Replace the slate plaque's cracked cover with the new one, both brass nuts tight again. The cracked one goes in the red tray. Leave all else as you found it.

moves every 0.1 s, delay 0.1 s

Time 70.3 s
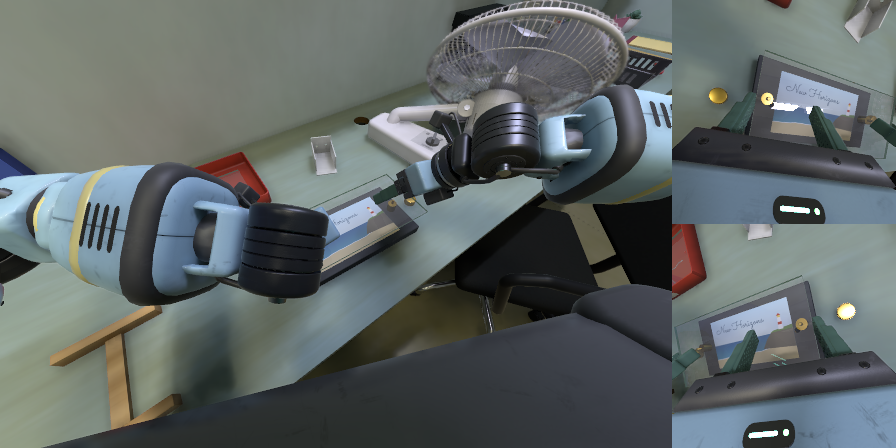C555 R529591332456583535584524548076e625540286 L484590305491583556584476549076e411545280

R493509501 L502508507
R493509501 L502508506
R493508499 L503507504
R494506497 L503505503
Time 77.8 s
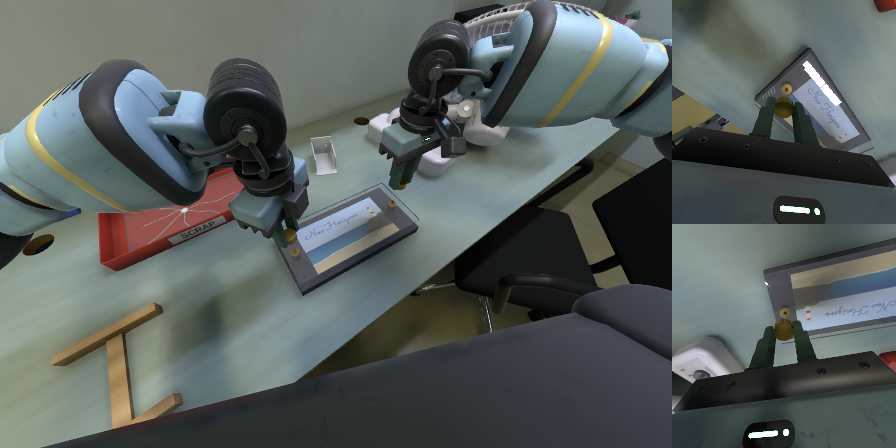C555 R533585335500600500417500445025e602530302 L479584303500600500540500592025e407543278

R500500500
hold
hold
R500506500 L500506500
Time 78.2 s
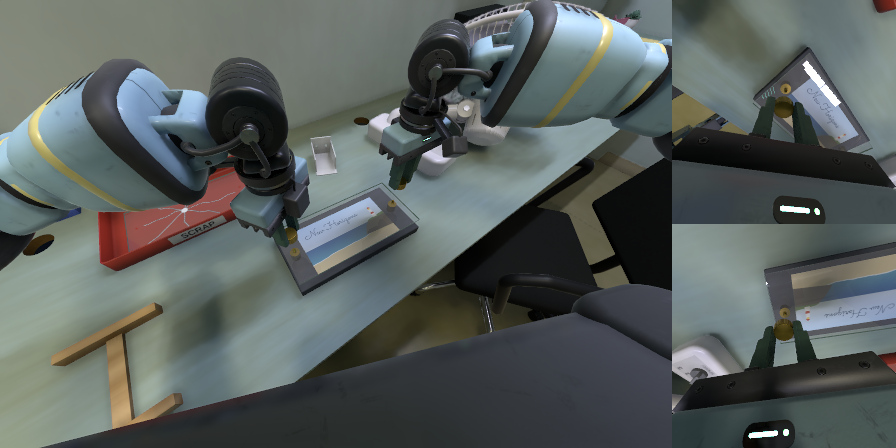C555 R533585335500600500417500444025e602530302 L479584303500600500539500592025e407543278

R499512500 L500513501
R499519501 L500519502
R499522501 L499521503
R500518501 L499518502
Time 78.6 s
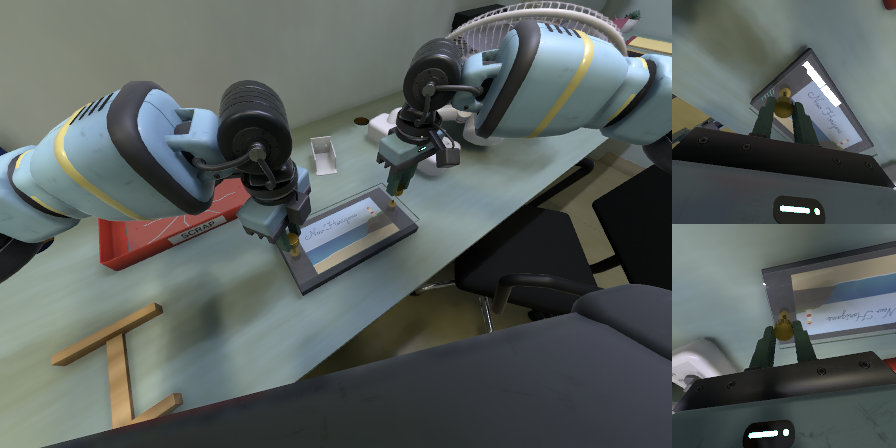C555 R532592335500600500417500444025e602533303 L479591304500600500539500592025e407547278

R500511500 L500512501
R500507500 L500508500
R500506500 L500506500
R500506500 L500505500
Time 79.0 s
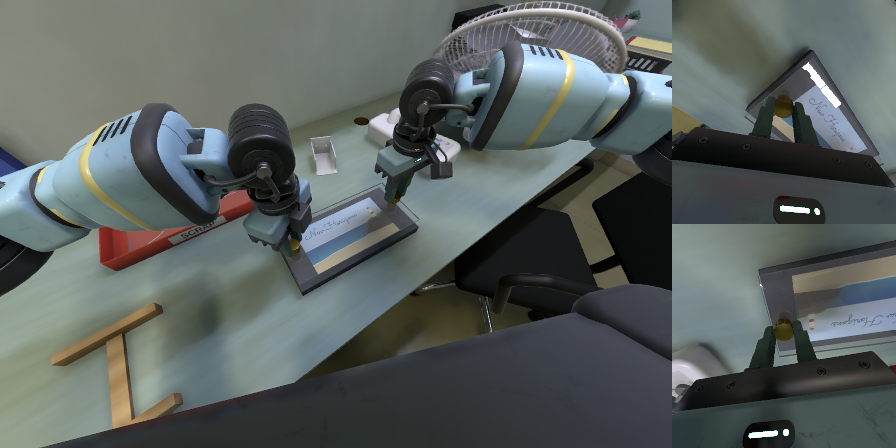C555 R532596335500600500417500444025e602535303 L479596304500600500539500592025e406549277

R500504500500502500500 L500504500500503500500
R500503500500515500500e500498500 L500503500500515500500
R501500501500530500500 L500502500500529499500
R501500501500544500500 L500502500500544499500
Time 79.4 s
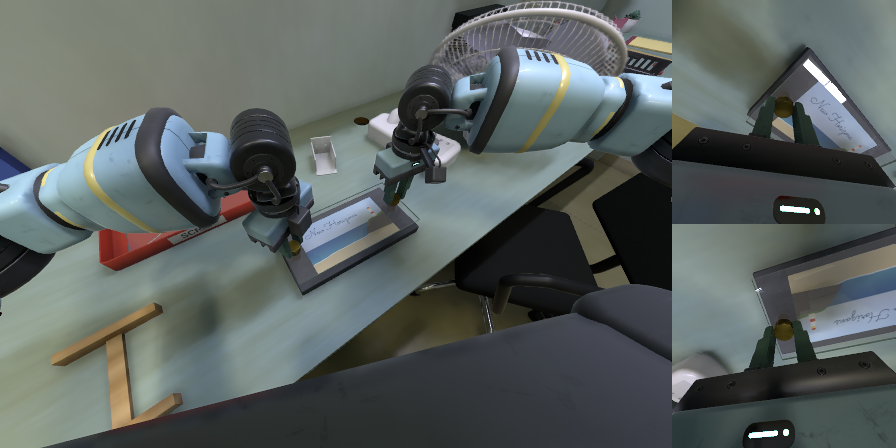C555 R532597335500600500410500457025e602535303 L479596304500600501552500585025e406549277

R501500501500553500500 L500502500500553500500e499495500
R501500501500556500500 L500502499501557500500
R502500501500557500500e501496499 L500502499501558500500
R502500501500557500500 L499502499500558500500
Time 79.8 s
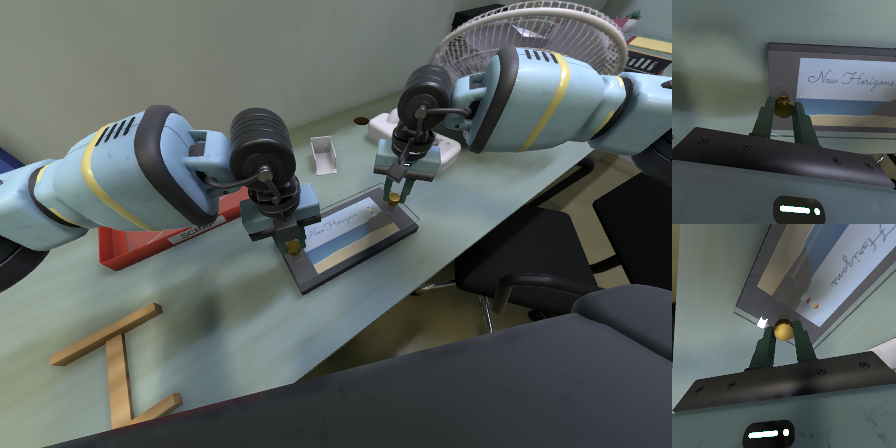C555 R532597335500600500409500542025e602535303 L479596305500600501599500515025e406548277

R502500501500558500500 L499502499500558500500
R502500500501558500500 L499502499500558500500
R502500500501558500500e502497499 L499502499500558500500
R502500500500558500500 L498502499500558500500
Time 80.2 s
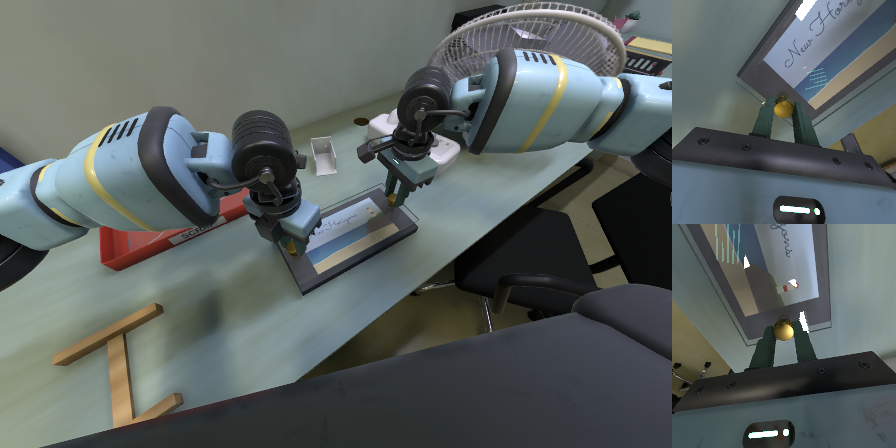C555 R532597335500600500462500592025e602535303 L479597305501600501582500443025e406547277

R502500500500558500500 L498502499500558500500e499496500
R502500499500557500500 L498502499500557500500
R502500499500557500500 L498502499500558500500
R501500499500558500500e499496500 L497502499500558500500
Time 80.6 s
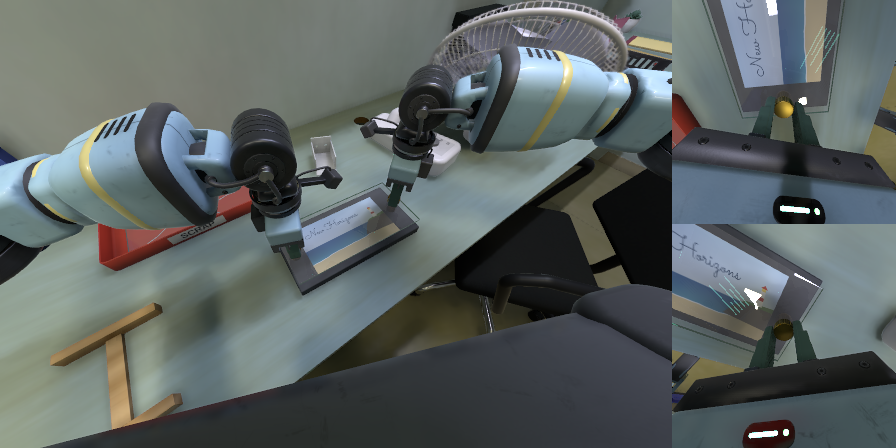C555 R532597335500600500544500590025e602533303 L480596304501600500512500401025e406546278

R501500500499558500500 L497502500500558501500
R501500499499558500500 L497502500501558501500
R501500500500557500500 L498502500501558500500
R500500500500557500500e500498500 L498502500501558500500
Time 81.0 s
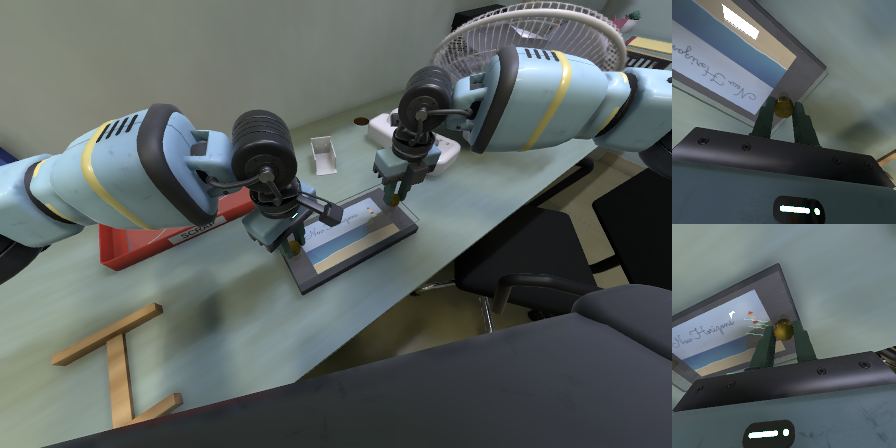C555 R532597335500600500599500515025e602533303 L479597304500600500425500434025e406546278

R500500500499558500500 L498502501501557500500e499497500
R500500500500558501500 L498501501501558500500
R500500500500559501500 L498501501501559500500
R499500500500557501500e499496500 L499501501501558500500
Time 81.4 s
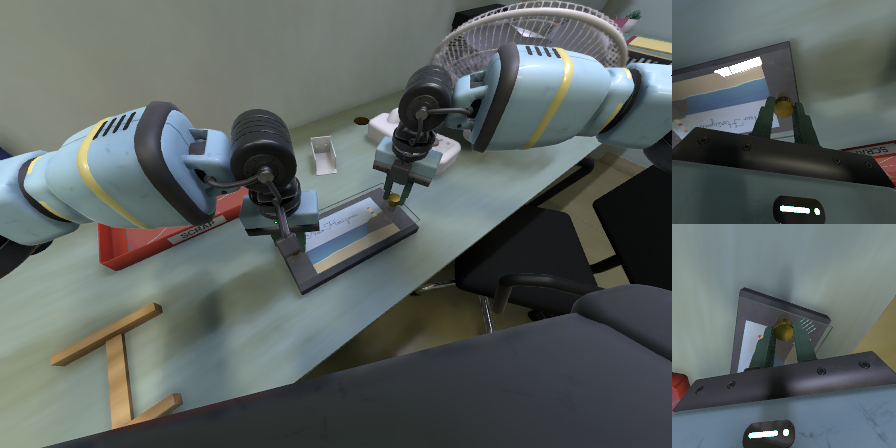C555 R532597335500600500576500435025e602532303 L479596304500600500401500512025e406544278

R499500500500549500500 L499501501500550500500
R499500501500537500500 L500501501500537500500
R499500501500520501500 L500501501500521500500
R499500501500507501500
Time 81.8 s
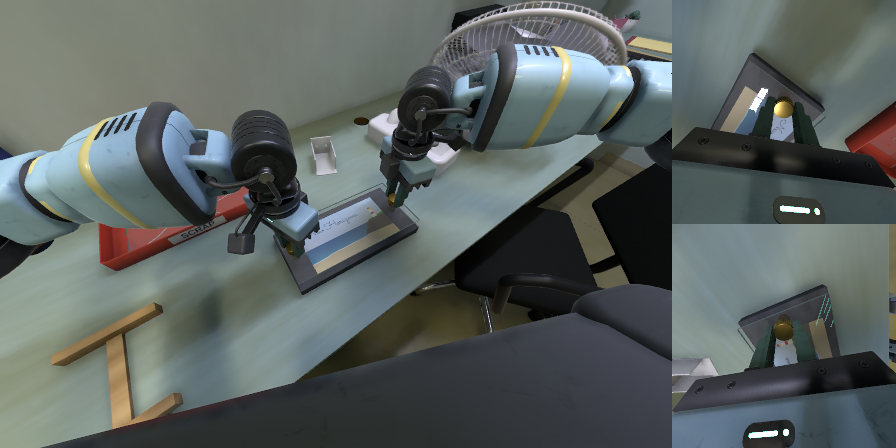C555 R532597335500600500531500405025e601531303 L479597304499600500422500563025e406544278

hold
hold
L500500500
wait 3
R499500500500485500511 L500501500500485500511
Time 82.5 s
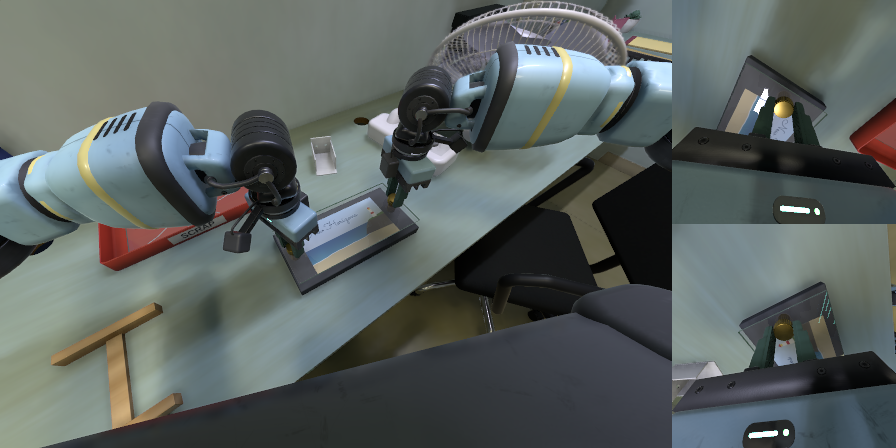C555 R532597335500600500530500404025e601531303 L479597304499600500423499564025e406544278

R499500500500468500500 L500501500500469500500
R500501500500455500500 L500501500500456500500
R501501500500447500500e500500500 L500500500500447500500
R501500500500444500500 L500500500500443500500
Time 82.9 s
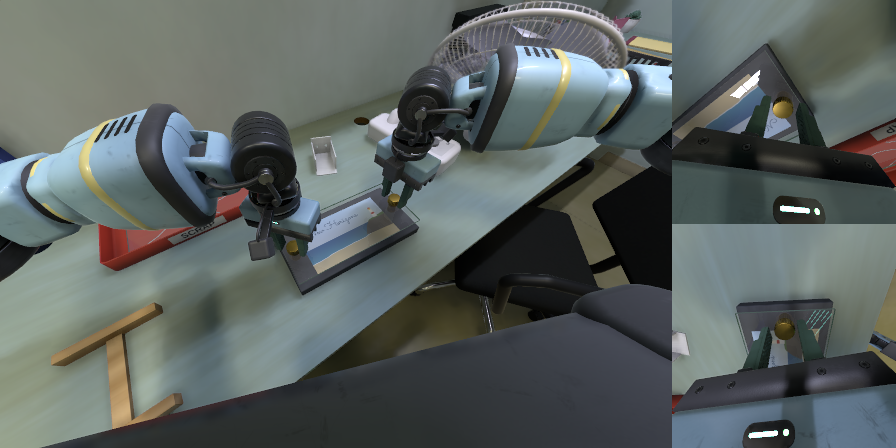C555 R532598335500600499579500439036e601532303 L479597304500600500400500509036e406545277

R500499500500443500500 L500500500499442500500
R500501500500443499500 L500501500499442501500
R500500501501442500500 L500500501499443501500
R500500500500442500500e500499500 L500500500500443500500
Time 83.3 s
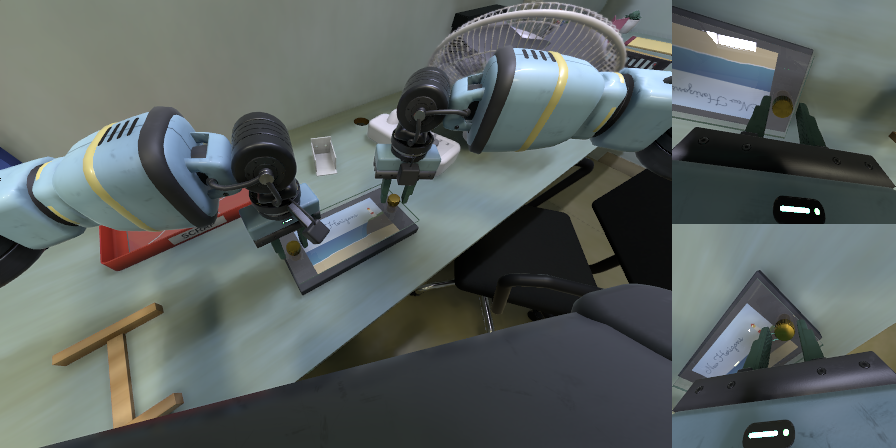C555 R532598335500600500598500519036e601534303 L479597304500600499428499431036e406547277

R500500500500443500500 L500500500500442500500
R500500500500443500500 L500500500500442501500e499499500
R501501500500443500500 L500500500499443501500
R501500500500443500500 L501500500499443500500
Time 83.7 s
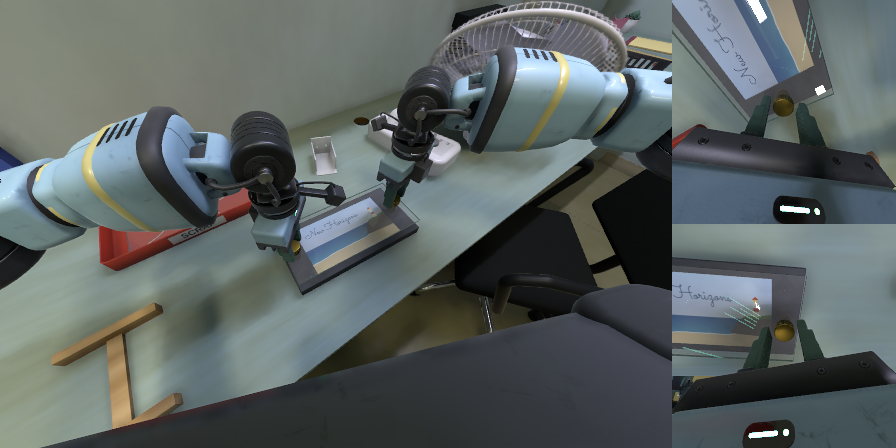C555 R532597335500600500559500581036e602533303 L479597304500600500495500400036e406547277

R500500500500443500500e500499500 L500500500500443500500
R500500500500443500500 L500500500500443501500
R500500500501443500500 L500500500500443501500
R500500500500443500500 L500500500500443500500
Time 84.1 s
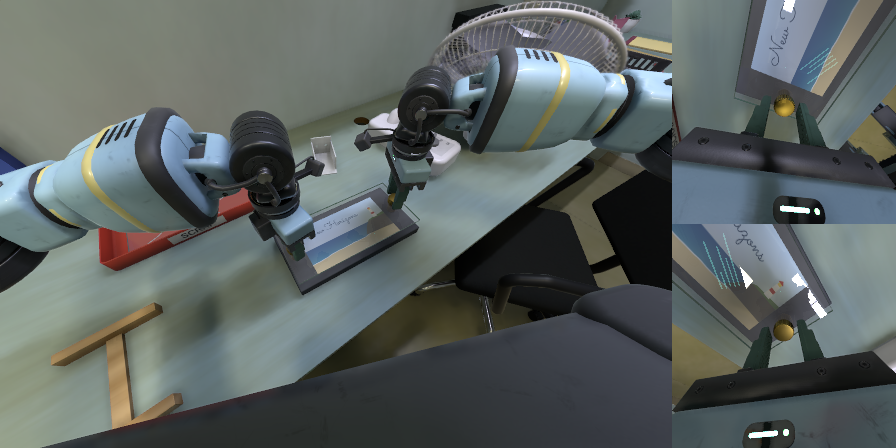C555 R533597335500600500479500598036e602534303 L479597304500600500572500430036e406548277

R500500500500443499500e500500500 L500500500500443500500
R500500500500442499500 L500500500499442500500
R500500500500442500500 L500500500499442501500
R500501500500443500500e500500500 L500500500499442501500
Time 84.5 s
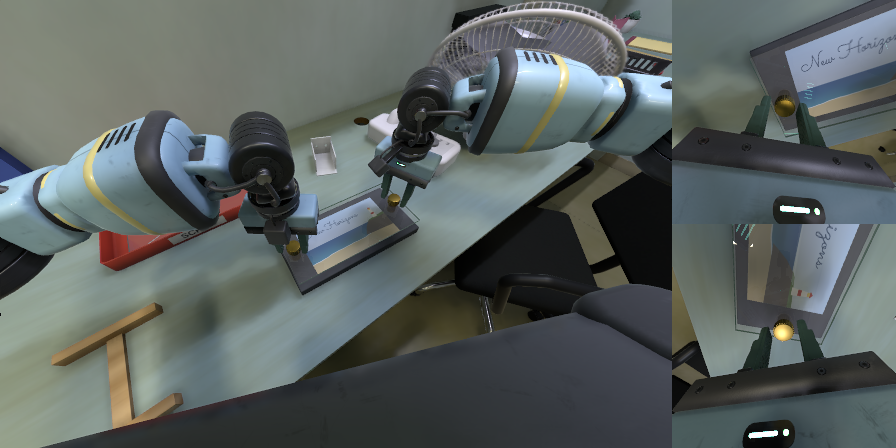C555 R532597335500600500408500539036e602535303 L479597304500600500598500519036e406550277

R500500501500443500500 L500500501500443500500
R500499500500444500500 L500500500500445500500e500500500
R500500500500452500500 L500500500500452501500
R501500500500465500484 L500499500500464501484
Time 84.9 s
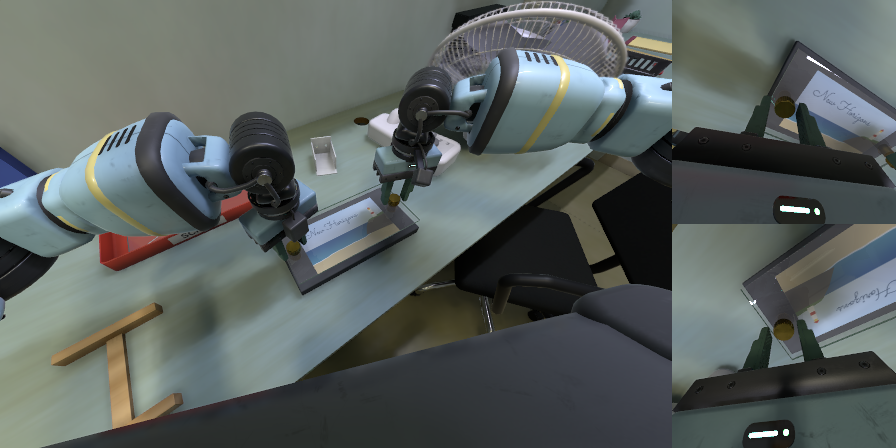C555 R532597335500600500405500468036e602535303 L479597304500600501561499579036e406551277

R501501500500493500500 L500500500500493500500
R500500500500522500500e500498500 L500500500500522500500
R501500501500543499500 L499500499500543500500
R500500501500553499500 L499501499500553500500
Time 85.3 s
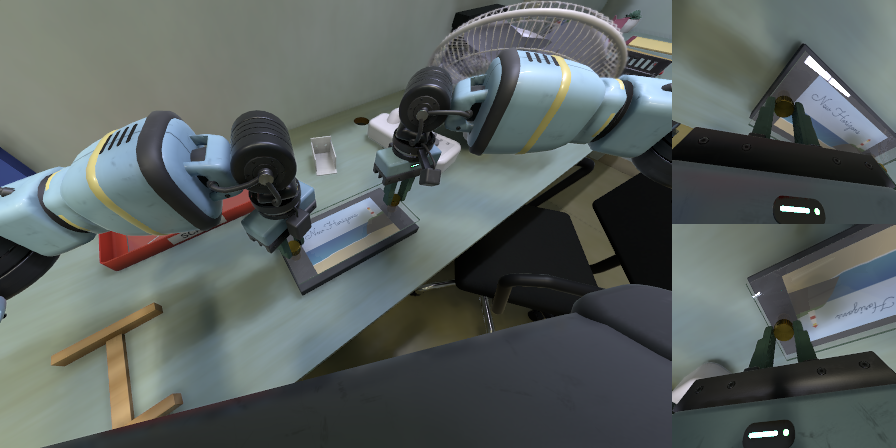C555 R532597335500600500402500480026e602535303 L479597304500600501570499571025e406550277

R500500501501557500492e499496500 L499500499500557500493
R501500501501558500500 L499500499500558500500
R501500501500558500500 L499500499500558500500
R500500501500558500500 L499500499500559499500
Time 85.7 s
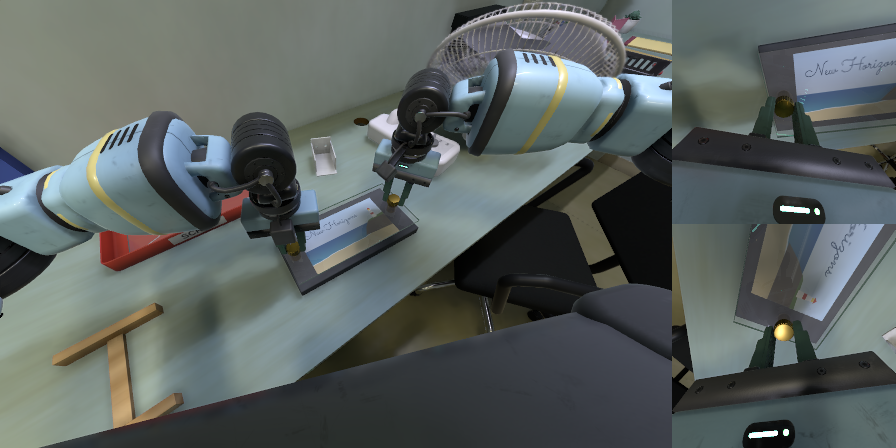C555 R532598335500600500414500551025e602535303 L479597305500600501600500506025e406550277

R500500501500558500500e500498500 L499500499500558499500
R500500501500558500500 L499500499500559500500e500495501
R500500501500558500500 L499500499500558500500
R500500501500558500500 L499501499500558500500
